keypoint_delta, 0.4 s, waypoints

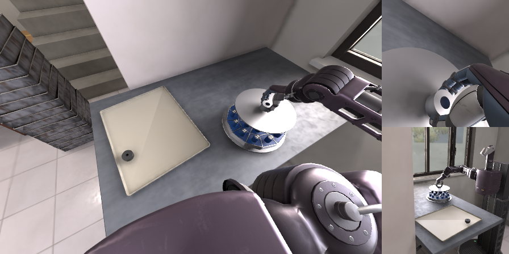R 292 369 334, 0 100 0, -1 0 100, 30, tips 12 18 105, 20 61 105, 5 61 105, -9 36 47, -18 35 43. Base. Head -20 57. Camera 509, 0 84 54, 100 0 0

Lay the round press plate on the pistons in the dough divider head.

R499503501500500514501500485t501521494i499488498m500490497r501499500l500500500 B500499500
